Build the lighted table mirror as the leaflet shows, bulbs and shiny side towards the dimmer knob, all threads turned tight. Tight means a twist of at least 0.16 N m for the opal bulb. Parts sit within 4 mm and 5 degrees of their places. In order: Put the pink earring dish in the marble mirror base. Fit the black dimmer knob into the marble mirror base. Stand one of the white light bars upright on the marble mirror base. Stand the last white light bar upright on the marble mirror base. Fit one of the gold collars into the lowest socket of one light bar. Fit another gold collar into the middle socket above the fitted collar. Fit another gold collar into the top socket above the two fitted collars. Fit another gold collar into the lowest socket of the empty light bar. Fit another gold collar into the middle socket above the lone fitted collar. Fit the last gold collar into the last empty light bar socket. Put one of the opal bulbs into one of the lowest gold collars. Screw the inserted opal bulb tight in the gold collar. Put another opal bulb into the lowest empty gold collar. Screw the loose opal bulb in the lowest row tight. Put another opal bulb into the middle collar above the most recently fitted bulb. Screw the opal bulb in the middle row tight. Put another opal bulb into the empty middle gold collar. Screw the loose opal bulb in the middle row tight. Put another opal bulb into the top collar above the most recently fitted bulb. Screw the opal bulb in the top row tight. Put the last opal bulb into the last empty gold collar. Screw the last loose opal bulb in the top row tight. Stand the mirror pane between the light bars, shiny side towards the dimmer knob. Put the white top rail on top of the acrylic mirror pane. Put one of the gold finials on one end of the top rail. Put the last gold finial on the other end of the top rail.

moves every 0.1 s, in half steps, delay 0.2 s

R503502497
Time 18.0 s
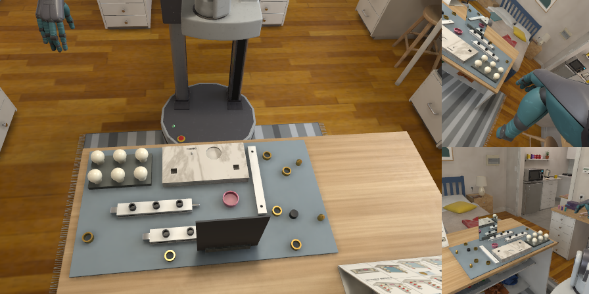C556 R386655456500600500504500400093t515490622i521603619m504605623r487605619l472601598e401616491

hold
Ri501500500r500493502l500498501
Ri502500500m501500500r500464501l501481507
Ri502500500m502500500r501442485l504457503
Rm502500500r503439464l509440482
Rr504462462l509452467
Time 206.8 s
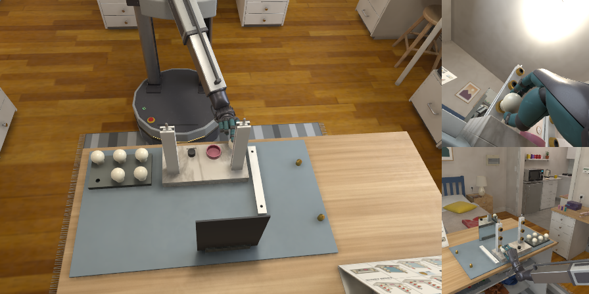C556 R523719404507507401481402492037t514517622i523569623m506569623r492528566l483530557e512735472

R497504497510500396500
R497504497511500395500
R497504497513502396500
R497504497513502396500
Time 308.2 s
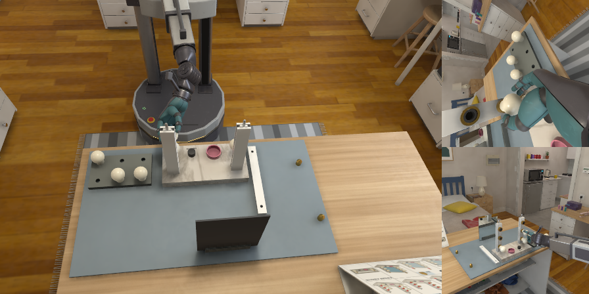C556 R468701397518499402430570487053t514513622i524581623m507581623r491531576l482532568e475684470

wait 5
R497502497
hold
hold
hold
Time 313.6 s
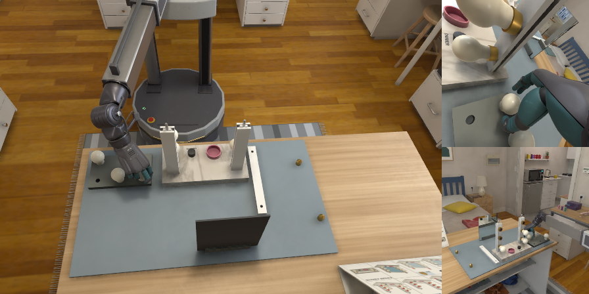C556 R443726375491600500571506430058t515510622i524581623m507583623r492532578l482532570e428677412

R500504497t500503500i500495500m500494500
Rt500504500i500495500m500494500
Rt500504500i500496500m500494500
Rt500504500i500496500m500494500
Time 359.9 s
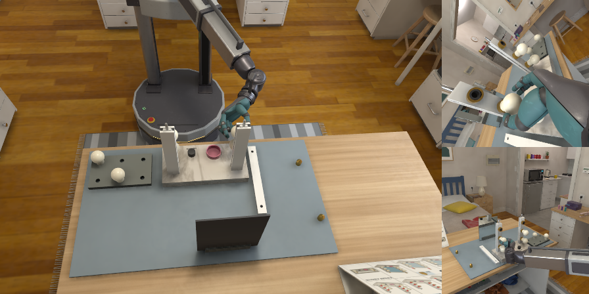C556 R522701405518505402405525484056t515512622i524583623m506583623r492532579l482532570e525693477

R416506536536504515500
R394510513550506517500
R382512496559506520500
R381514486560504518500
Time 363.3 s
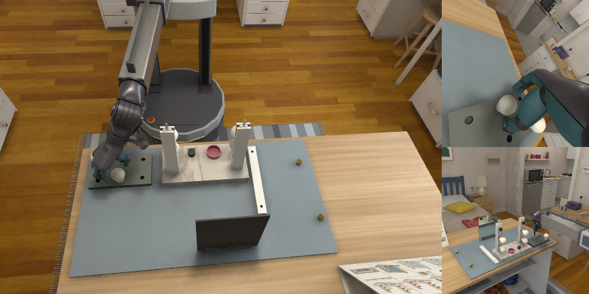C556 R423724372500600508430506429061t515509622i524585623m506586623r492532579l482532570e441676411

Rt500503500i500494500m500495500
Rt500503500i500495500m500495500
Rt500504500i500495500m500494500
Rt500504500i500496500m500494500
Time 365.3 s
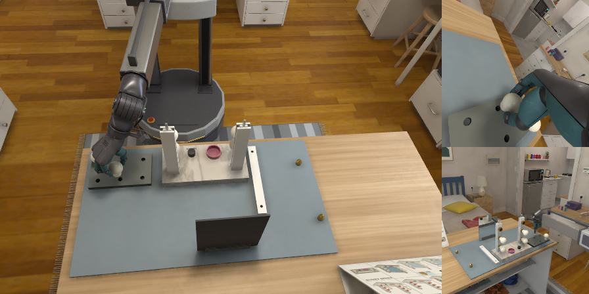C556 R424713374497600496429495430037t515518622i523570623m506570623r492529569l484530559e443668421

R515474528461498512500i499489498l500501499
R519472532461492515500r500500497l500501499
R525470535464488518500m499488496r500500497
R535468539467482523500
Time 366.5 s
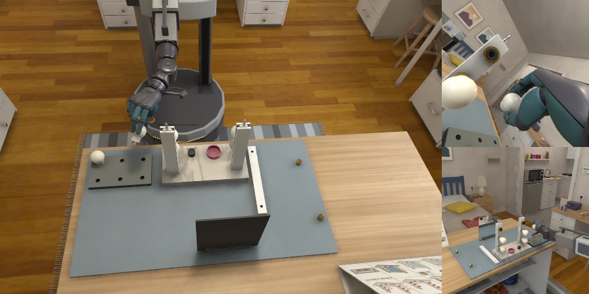C556 R449690397464559428497422438036t515518622i524569623m506570623r492528564l483531556e461681473

R563482532492468558500
R564484531493468557500
R566490529494468555500
R566494527494470555500
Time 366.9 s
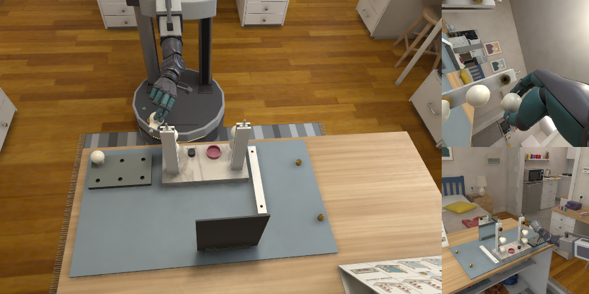C556 R463684404461537416546428447036t515518622i524569623m506570623r492528564l483531556e463682482

R566496524494470555500
R566500521496470554500
R567502519499472554500
R567504517499474554500
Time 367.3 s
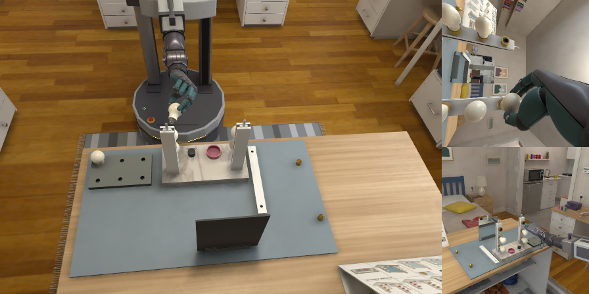C556 R477682410469519407581454464036t515518622i524569623m506570623r492528564l483531556e465680487

R567506514497476552500
R567508511497476552500
R567508511499478554500
R565510512496480554500t503524494
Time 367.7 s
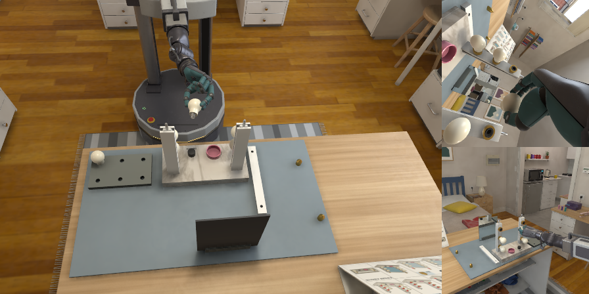C556 R493682415481507402597490480036t515518622i524569623m506570623r492528564l483531556e470676488

R565510512494480552500
R564510514494482552500
R563510513493484554500
R560508510490486551500
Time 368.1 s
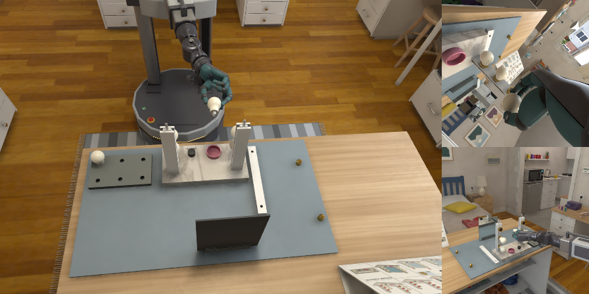C556 R508683418494498400596529493036t516518622i524569623m506569623r492528564l483531556e479672489

R554506504490488546500
R536504488492492531500
R519504471498496517500
R508504466499498507500t501524493
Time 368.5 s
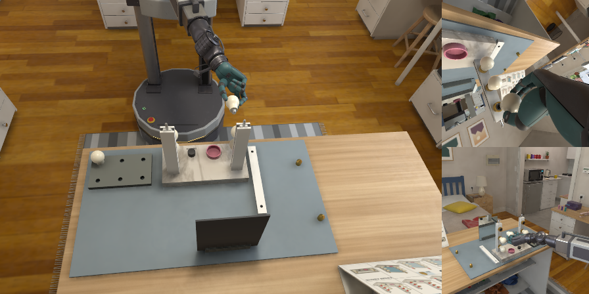C556 R521683420505490401580560498036t516518622i524569623m506569623r492528564l483531556e489669488

R501504473
R498504484
hold
hold
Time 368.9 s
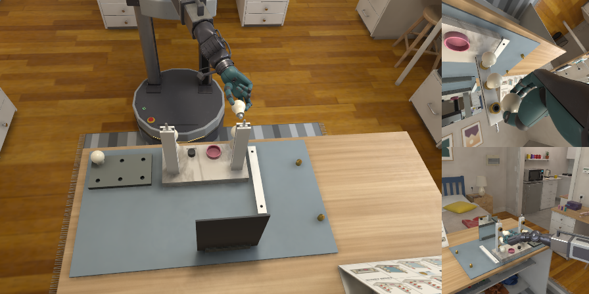C556 R523683414506489401577564498036t516518622i524569623m506569623r492528564l483531556e491669483

hold
R497502483
R496502469
R498502465
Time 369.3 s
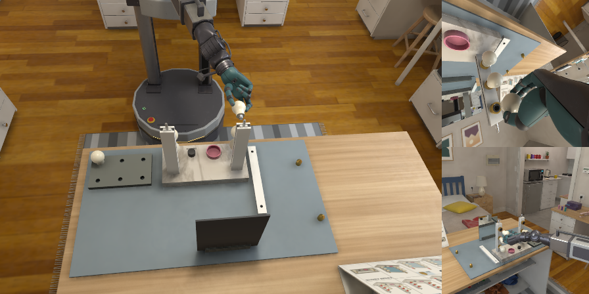C556 R523683413506489401577564498036t516518622i524569623m506569623r492528564l483531556e491669482

R498502470500502500500
R498504476
R498504482t500524493m500489496
R498502484503500500500
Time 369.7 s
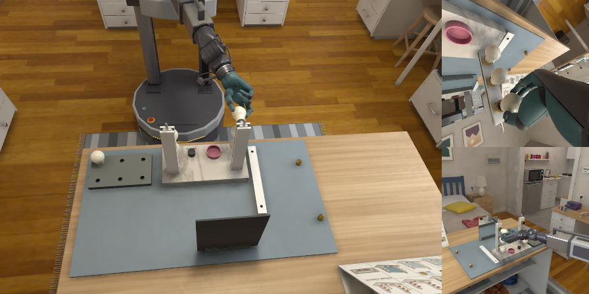C556 R523683407506489401577564497036t516518622i524569623m506569623r492528564l483531556e492669476

R498498484506500500500
R498498484507500501500
R497498486506500500500
R498500490
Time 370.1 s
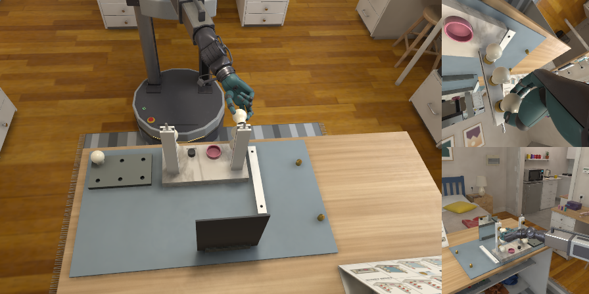C556 R523682404505492400577564499036t515518622i524569623m506570623r492528564l483531556e492667473

hold
R498504496
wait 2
R498504496505498480500
R498504496506496459500t503524493
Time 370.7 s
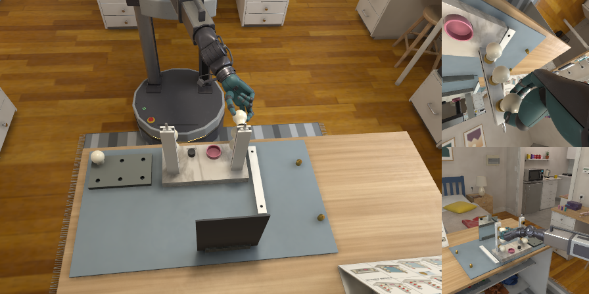C556 R523682403505493400577564500036t514518622i524569623m506570623r492528564l483531556e493667472

R500502494506498445500
R501502496507502435500
R500502497505502431500
R499502499505502428500
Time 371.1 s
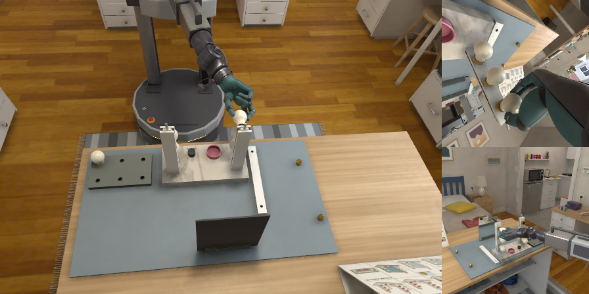C556 R524682403504496400593537502037t514518622i524569623m506570623r492528564l483531556e488673471

R500502500507502426500t505524494
R500502500505502422500
R499500501505502408500
R496500502507504397500
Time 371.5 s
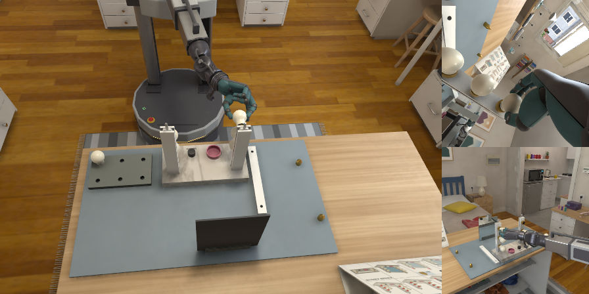C556 R524682403501500400599483501037t513518622i524569623m506570623r492528564l483531556e487684472

R494502500507504391500
R494502500507504391500
R493502502507502391500t505524494i498488497
R493504502507502391500
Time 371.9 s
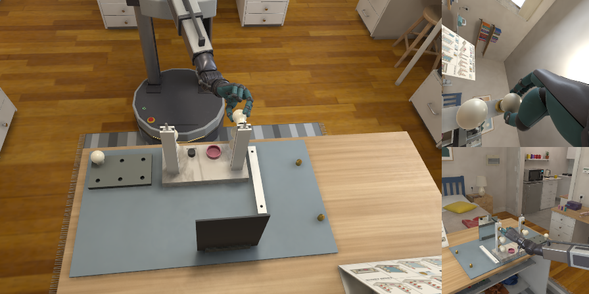C556 R524681404501506400559420496037t514518622i524569623m506570623r492528564l483531556e496697473

R493504499508502389500
R493504499509502392500
R494504497510504391500
R494504497511504392500
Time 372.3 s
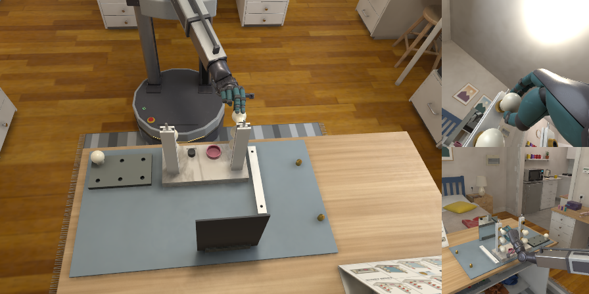C556 R523681405507510401482402489037t516518622i524569623m506570623r492528564l483531556e510700474

R494506497510502391500
R494506497510502391500
R496506496513502391500
R498506496513502394500
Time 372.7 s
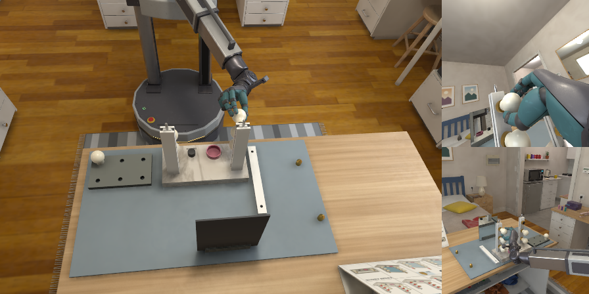C556 R522682405515509402417447482036t517518622i524570623m506570623r492528564l483531556e523691475

R497508497513502394500
R499508499511502395500
R499508499511502398500t501524494
R500508497512500406500
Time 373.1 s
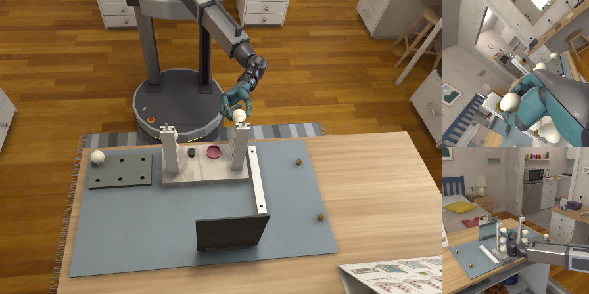C556 R522682405520503402405525481036t517518622i524569623m506570623r492528564l483531556e524676475

R500506497509500426500
R499506499509500450500
R497504497505500474500
hold
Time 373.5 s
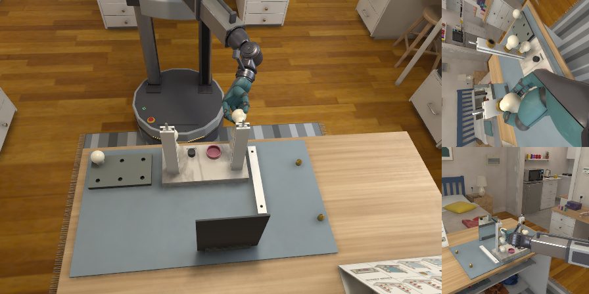C556 R522683405520497402438577485037t516518622i524569623m506570623r492528564l483531556e518667475

hold
Rt501516497i499492499m500493498
Rt500504500i500498500m500498500r500500499
Rt500499500i500501500m500501500r500500501
R499504499502500504500r499500500
R500502500499502521500i500501500m500501500r500500499
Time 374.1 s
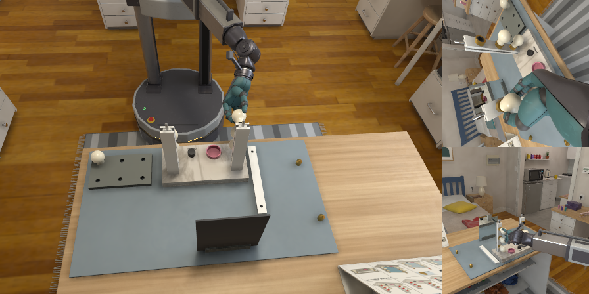C556 R522683405520496402444581485039t515516622i524570623m506570623r492528564l483531556e517667475

R499500501498504542500t500500499i500501500m500501500r500500499
R497500506496504568500t500497500i500504500m500504500
R496500513491502588500t500495500i500508500m500509500r500500503l500500505
R498500514488500599500t499496500r500499505
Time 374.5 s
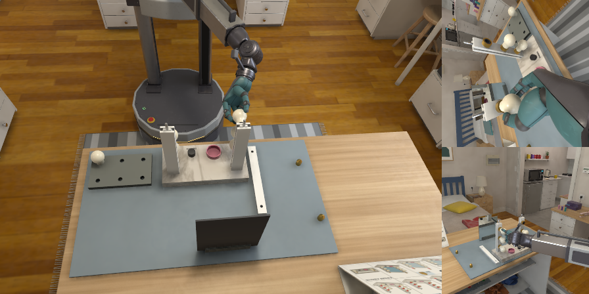C556 R522683405519500402426566486042t516515622i524571623m506572623r492528565l483531557e522670475

R498498514487500606500t499501500i500505500r499502509l499501510
R500498508487500609500t499503500r499501506l500500505
R501500501489500608500t500504500r499501504
R500502497489500608500r500501503l500501502
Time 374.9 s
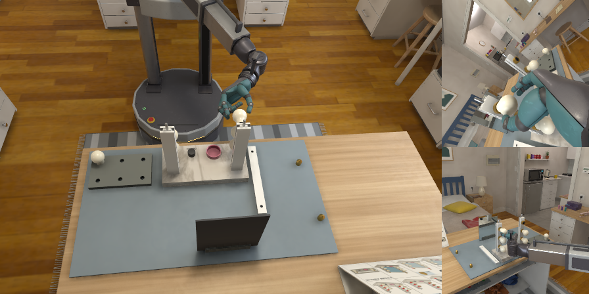C556 R521682409517506402402496483053t515512622i524579623m506580623r492529572l482531564e525685478

R501502499487498606500
R501502499487498606500r500501502l500501502
R503502497489498608500r500501502l500501504
R503504497489498608500
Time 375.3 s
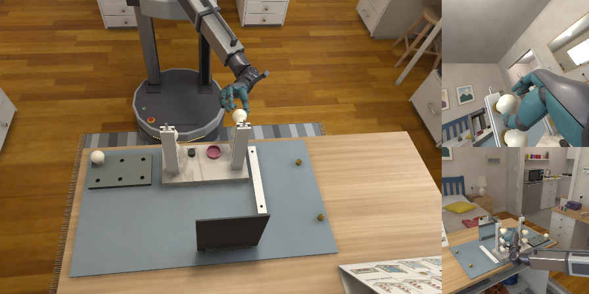C556 R522682409511509401435425486050t515515622i524579623m506580623r492530576l482532567e517699478

R501504499489498608500l500500502
R501504499487498609500l500500501
R501506499489498608500l500500501
R500508497490498609500
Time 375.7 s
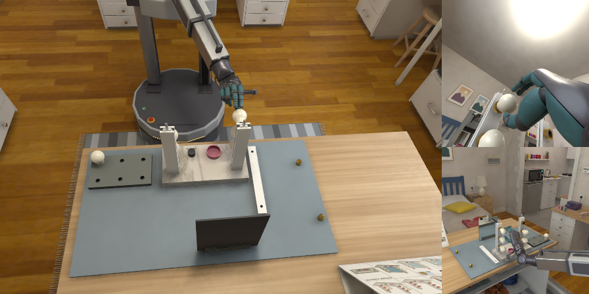C556 R523682409504506400510401494050t515515622i524579623m506580623r492531578l482532570e501701477

R497506497490498609500
R497508497490498609500
R497508497491498605500
R497508492491498596500
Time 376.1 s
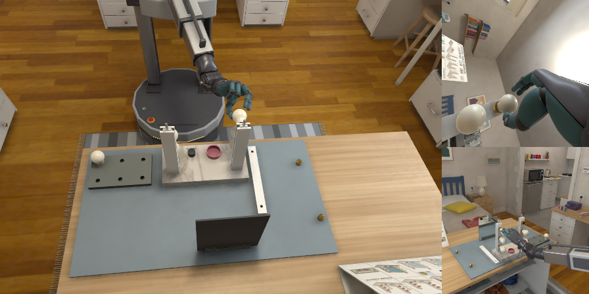C556 R523682409502499400580439502050t515515622i524579623m506580623r492531578l482532570e488691477

R494506486492500589500
R495506485495500581500
R497504486493500574500
R497504486495500569500
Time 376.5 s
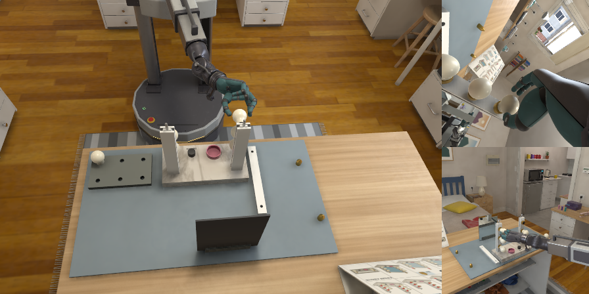C556 R523683407504494400600506504050t515515622i524579623m506580623r492531578l482532570e485678475

R495504487495500564500
R495504487496500557500
R496504490497500541500
hold
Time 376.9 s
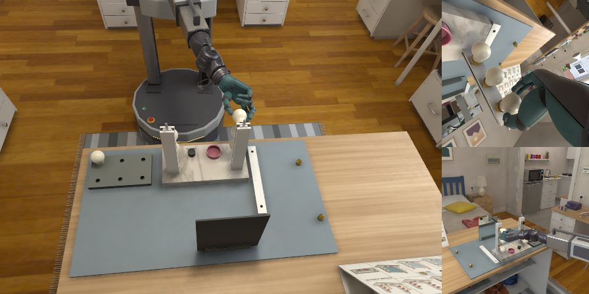C556 R523683405508492401585553502050t515515622i524579623m506580623r492531578l482532570e489669473

hold
hold
R499504499500502500500t500503500i500496500m500496500
R500504500499504501500t500504500i500495500m500494500
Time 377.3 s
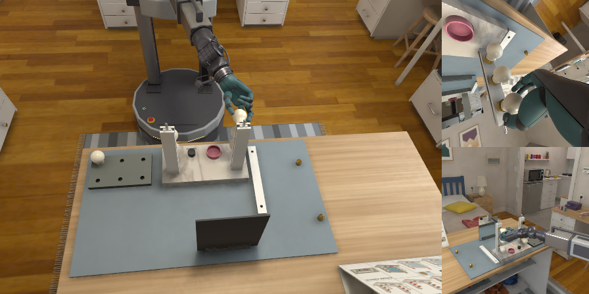C556 R523683404509492401577564502050t515515622i524579623m506580623r492531578l482532570e490668473

Ri500495500m500494500
R499504499500502500500t500498500i500495500m500494500
Ri500495500m500494500
Ri500495500m500497500
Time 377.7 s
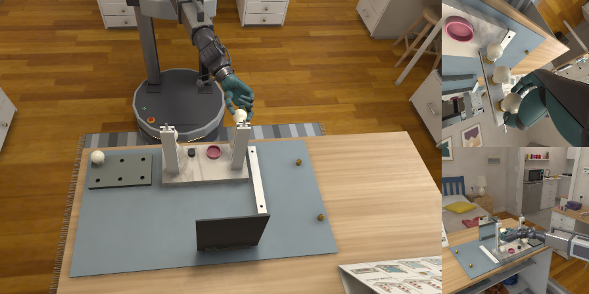C556 R523683405507491401577564500042t515517622i524574623m506574623r492531578l482532570e491668473

Ri500495500m500500499
R497502497t500502500i499499500m500497499
Rt500511498i499496499m500493498r500500498l501500499
R497502497501500496500t501518496i499492498m500490497r500499496l501499496
R499502499504500479500l502499496
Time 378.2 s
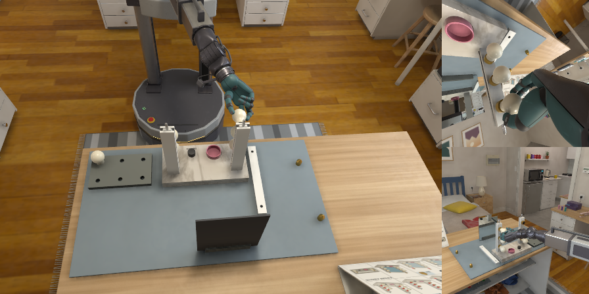C556 R523683405506491401577564499040t515515622i524570623m506571623r492531578l482532570e492668473

R499502499503500459500t501516497i499491498m499490497r500499496l502499496
R500502497503500448500r500499496l501500496
R500504497504500440500r500499496l501499496
R499502499505498436500t501517496m500490497r500499496l501499496
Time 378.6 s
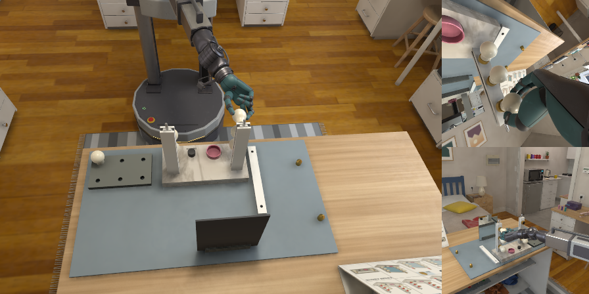C556 R523683404504492400588547500037t515518622i524569623m506570623r492530574l483531565e489672473

R499502499505498431500t502520496i498490499m500489497r500499496l501500496
R500500497507500423500t503522494i498489498m500488496r500499496l500500497
R500498497506500415500t503524494m499487496r500499496l500500498
R498500496506500404500r500499496l500500498
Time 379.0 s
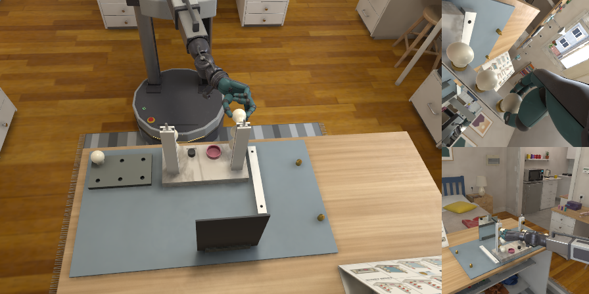C556 R523683405502495400600500502037t514517622i524568623m506569623r492529569l484530560e486682473

R496500496509500395500r500500496
R494498497510498391500
R496500496508500389500
R497502497508500389500
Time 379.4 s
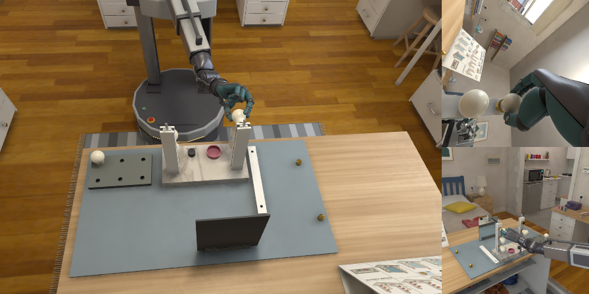C556 R523682404501501400575433500036t514517622i523568623m506569623r492528565l483530557e492696473

R497502497509500392500
R496502496509500392500
R496504496510500391500
R497504497510500391500
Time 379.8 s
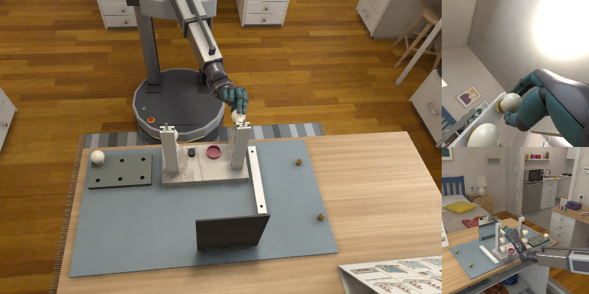C556 R523681404505507400503400494036t514518622i524569623m506569623r492528565l483531557e507702473

R497506497510502391500
R497506497510502391500
R498506496510502391500
R498506496511502389500
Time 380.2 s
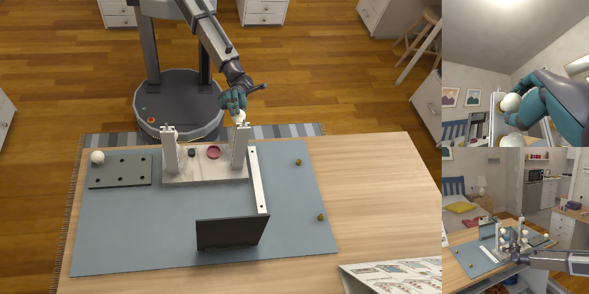C556 R522682404511508401430430486036t516518622i524569623m506570623r492528565l483531557e521695474

R498508496510502391500
R497508497511502392500
R499508499513500394500
R499508499511500398500
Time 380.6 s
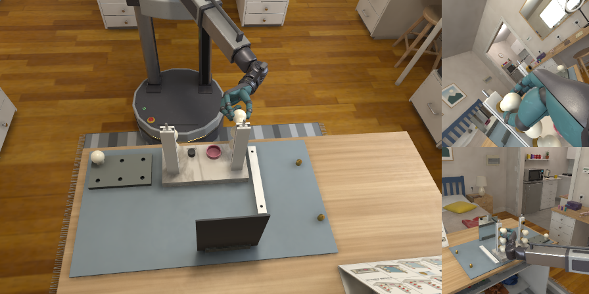C556 R522682404517504401401505484037t516518622i524569623m506569623r492528565l483531557e527680474

R500506497510502408500
R500504497509502426500
R499504499507500449500
R499504499504500476500
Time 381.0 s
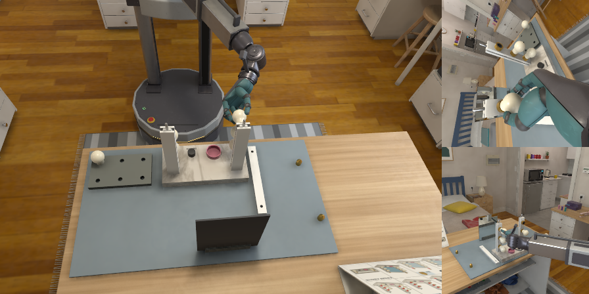C556 R522682404518499402430570486036t516518622i524569623m506569623r492528565l483531557e521668473

R497504497501500493500
hold
hold
hold
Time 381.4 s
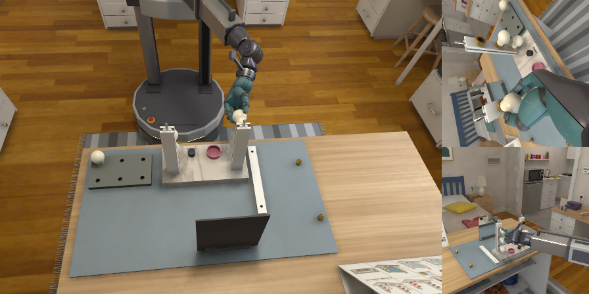C556 R522683404518497402443581487036t515518622i524569623m506569623r492528565l483531557e519666473

R499504499t501515497i499492499m500491497
Rt500504500i500498500m500498500r500500499
Rt500499500i500501500m500501500r500499500
R499502499502500504500r499500500
R497502500499500521500i500501500m500501500r500501500
R496502504495500543500t500500499i500501500m500501500r500501500
R496502510493500568500t500497500i500504500m500504500
